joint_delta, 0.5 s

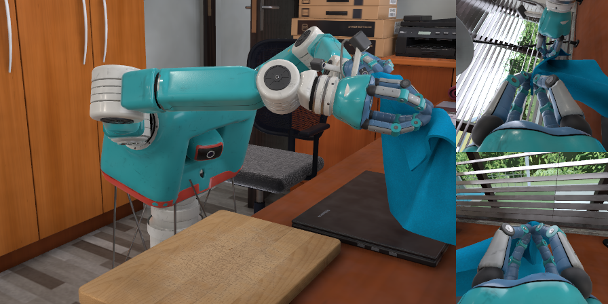R joints 118 77 -94 74 -102 12 -8, 777 -365 255, 96 24 -12, 7 -65 -76, 3, tips 0 -9 122, 5 0 120, 0 7 121, -9 0 122. L joints 138 16 -110 57 -22 -18 -141, 663 -220 287, 63 -77 12, -61 -59 -53, 0, tips 0 5 123, 6 0 123, 0 -8 125, -7 0 126. Torso joints 156. Camera 952 -1126 399, -54 80 -27, 83 56 0

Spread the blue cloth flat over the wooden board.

R504479487472573501394497t500530474i464500459m500462459r540500457 L504497489494496489489500t500466469i459500452m500544448r547500445
